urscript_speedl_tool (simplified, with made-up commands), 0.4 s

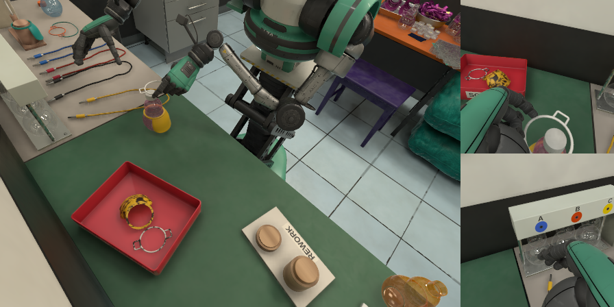R -360 481 687, 9 76 -64, -99 0 -14, 96, tips 15 -12 123, 21 106 124, 4 107 125, -12 107 122, -28 105 102. L -170 526 641, -67 73 14, 21 1 98, 44, tips 15 -7 124, 15 -87 125, 6 -45 64, -10 -42 58, -22 -41 52. Base. Camera 711, 8 80 60, 99 -10 0

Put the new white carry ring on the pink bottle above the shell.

right: speedl(in_tool([0.000, 0.000, 0.000, 0.00, 0.00, 0.00]), a=5)
right: rq_move(0)
right: set_thumb([0.000, 0.000, 0.000])
right: set_index([0.000, 0.000, 0.000])
right: set_middle([0.000, 0.000, 0.000])
right: set_ring([0.000, 0.000, 0.000])
right: set_little([0.000, 0.000, 0.000])
left: speedl(in_tool([0.019, 0.001, 0.024, -0.06, 0.01, 0.07]), a=5)
left: rq_move(179)
left: set_thumb([0.000, 0.000, 0.000])
left: set_index([0.000, 0.000, 0.000])
left: set_middle([0.000, 0.000, 0.000])
left: set_ring([0.000, 0.000, 0.000])
left: set_little([0.000, 0.000, 0.000])
set_base([0.000, 0.000, 0.000])
